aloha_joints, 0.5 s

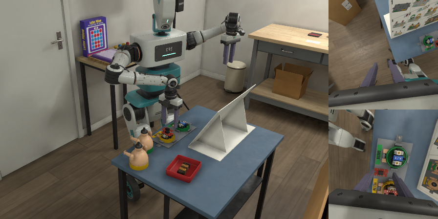R joints 91 45 -103 116 85 -79 -34, 398 -177 51, 0 0 -100, 97 26 0, 69. L joints 130 62 -98 112 -62 108 -124, 360 290 314, 0 0 -100, 6 -100 0, 42. Torso joints 364. Base. Camera 1621 -1161 979, -70 54 -47, 60 80 2
[2.266, 1.085, -1.710, 1.954, -1.077, 1.884, -2.158, 0.33, 1.588, 0.794, -1.789, 2.023, 1.487, -1.377, -0.593, 0.54, 0.364, 0.000, 0.000, 0.000]

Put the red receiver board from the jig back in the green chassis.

[2.268, 1.083, -1.709, 1.952, -1.076, 1.885, -2.158, 0.33, 1.582, 0.831, -1.811, 2.052, 1.468, -1.365, -0.607, 0.54, 0.364, 0.000, 0.000, 0.000]
